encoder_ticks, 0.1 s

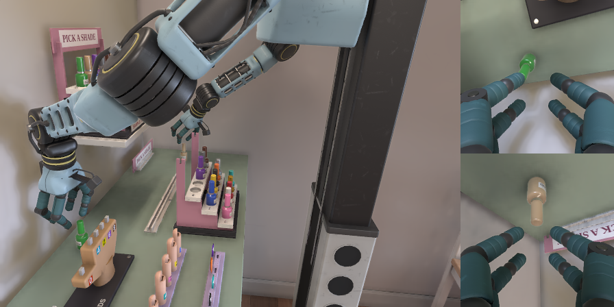R joints -19 52 -20 90 2 -39 -12, 387 -474 99, 49 -32 -81, 54 84 0, 29, tips 18 -23 131, 19 23 131, -19 22 131, -19 -22 131. L joints 40 18 -66 59 50 -62 -67, 508 114 106, 9 -13 -99, 24 96 -10, 28, tips 19 22 131, 19 -22 131, -19 -22 131, -19 22 131. Torso joints 933. Base. Camera 127 686 511, 5 -93 -37, -100 -8 6
1833,2638,1822,3073,2068,1607,1914,29,18,-23,131,19,23,131,-19,22,131,-19,-22,131,2507,2256,1300,2716,2616,1345,1282,28,19,22,131,19,-22,131,-19,-22,131,-19,22,131,933,0,0,2048

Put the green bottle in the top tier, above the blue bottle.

1833,2638,1822,3073,2068,1607,1913,29,18,-23,131,19,23,131,-19,22,131,-19,-22,130,2489,2219,1353,2686,2553,1307,1629,28,19,22,131,19,-22,131,-19,-22,131,-19,22,131,933,0,0,2048
